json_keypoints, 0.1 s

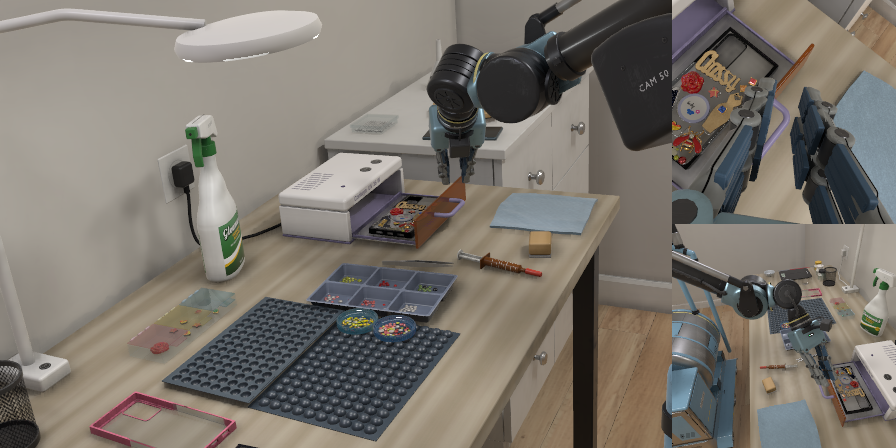R 498 728 111, 57 29 -77, 45 -89 0, 21. Camera -836 181 618, 79 47 -38, 47 -87 -11
{"arm": {"points": [429.3, 692.8, 203.1, 488.6, 746.3, 111.2, 507.4, 709.3, 111.2]}}

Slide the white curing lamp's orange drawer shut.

{"arm": {"points": [436.0, 656.8, 190.4, 489.6, 713.8, 98.5, 506.1, 691.6, 98.5]}}
